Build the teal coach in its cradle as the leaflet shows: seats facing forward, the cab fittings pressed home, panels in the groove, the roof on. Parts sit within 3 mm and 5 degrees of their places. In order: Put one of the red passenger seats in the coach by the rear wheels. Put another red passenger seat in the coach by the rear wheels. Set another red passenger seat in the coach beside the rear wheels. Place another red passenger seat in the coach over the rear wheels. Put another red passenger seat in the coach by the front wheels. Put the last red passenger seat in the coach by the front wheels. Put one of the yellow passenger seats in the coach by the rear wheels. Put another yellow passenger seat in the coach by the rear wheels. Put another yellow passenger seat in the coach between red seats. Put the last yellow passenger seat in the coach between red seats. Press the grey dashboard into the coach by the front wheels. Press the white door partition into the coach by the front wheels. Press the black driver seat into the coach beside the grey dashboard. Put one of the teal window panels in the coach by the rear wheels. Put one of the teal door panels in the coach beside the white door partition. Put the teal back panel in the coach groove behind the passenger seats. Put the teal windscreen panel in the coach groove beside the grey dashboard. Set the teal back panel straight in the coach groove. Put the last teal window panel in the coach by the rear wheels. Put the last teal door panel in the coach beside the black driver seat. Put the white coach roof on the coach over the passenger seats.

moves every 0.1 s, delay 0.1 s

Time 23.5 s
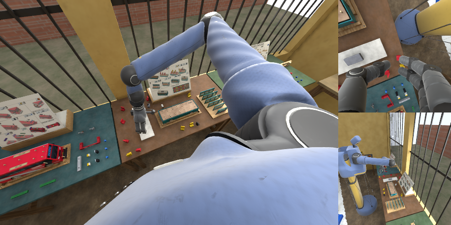C557 R455667328496598480500480402019t500479676i515520678m485520678e546556400 E473557

R497502495504497499500e483491501
R496501496504497499500e484492499
R496501497503497499500e486493499
R498501497503497499500e488492500
R499501497503498500500
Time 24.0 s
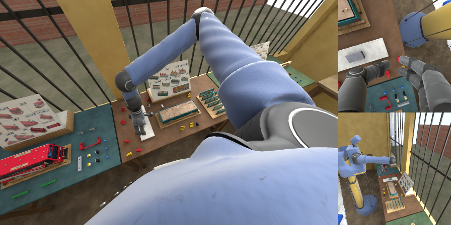C557 R453670326499599488506488401019t500479676i515520678m485520678e535552400 E473557

R498499498503498500500e493492500
R499501497503498499500e489492499
R498500497
R498500498502499499500
R499500499502498500500e496496499
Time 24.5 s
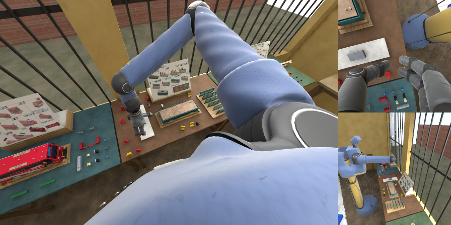C557 R453669326500600492509492401019t500479676i515520678m485520678e528548399 E473557

Re498495500
R499499498501499500500
hold
hold
hold
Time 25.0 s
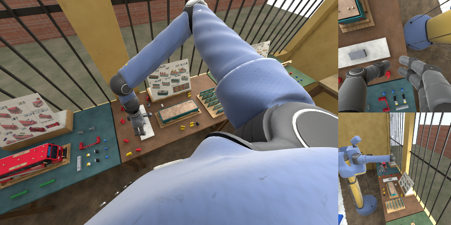C557 R452669326500600494511494401019t500479676i515520678m485520678e525546398 E473557

hold
hold
R500500499
R500500500
hold
R500499499
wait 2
R497505495
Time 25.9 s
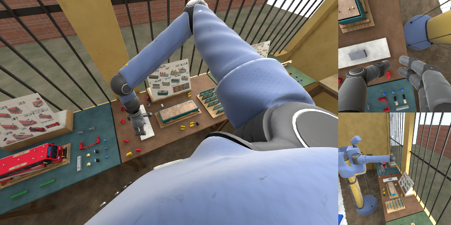C557 R453670326500600494511494401019t500479676i515520678m485520678e526546399 E473557

R492515490
R487527483
R483537478501500499500e467529493
R481542475
R480543474
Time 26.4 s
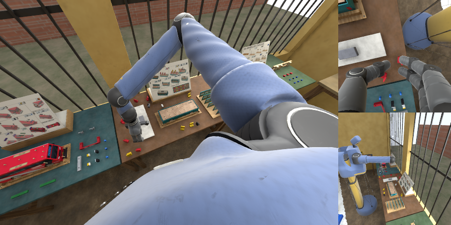C557 R446685319502600494511494401019t500479676i515520678m485520678e515557396 E473557

R481543474
R482541476e475538486
R485537480e480531488
R491527488
R495516493
